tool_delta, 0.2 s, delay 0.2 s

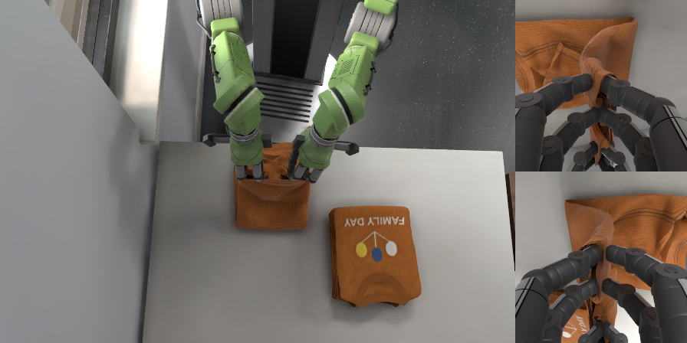R -13 1036 267, 8 96 -28, 4 28 96, 0, tips 19 -5 146, 18 11 146, -18 6 148, -18 -10 148. L 96 1036 261, -24 93 -27, -3 -29 -96, 0, tips 19 2 146, 18 -14 146, -18 -6 148, -18 4 148. Base. Camera 1203, 0 97 25, 100 0 0

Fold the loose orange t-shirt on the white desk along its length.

R500494505499500500500t500524486i500466480m500464476r500536477 L501505505501500500500t500477485i500534480m500536475r500464474 B499500500
